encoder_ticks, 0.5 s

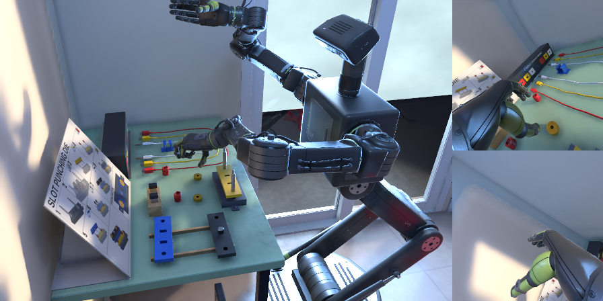R joints 116 53 -61 122 -144 89 -24, 469 -206 564, 85 51 17, 51 -86 2, 96, tips 15 -12 123, 21 106 124, 4 106 125, -13 107 122, -28 104 102. L joints 102 12 -107 106 38 -53 90, 488 -124 90, 24 -23 -94, -80 50 -33, 61, tips 15 -9 125, 24 -85 126, 6 -84 125, -10 -40 65, -21 -40 59. Torso joints 304. Camera 608 1001 815, -18 -83 -52, -98 21 0
3364,2646,1359,3441,411,3056,1775,96,15,-12,123,21,106,124,4,106,125,-13,107,122,-28,104,102,3206,2188,836,3255,2478,1451,3067,61,15,-9,125,24,-85,126,6,-84,125,-10,-40,65,-21,-40,59,304

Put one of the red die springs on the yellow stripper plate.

3364,2645,1359,3442,411,3057,1776,96,15,-12,123,21,106,124,4,106,125,-13,107,122,-28,104,102,3259,2074,700,2941,2844,1853,2638,60,15,-9,125,24,-85,126,6,-84,125,-10,-40,66,-21,-39,60,305
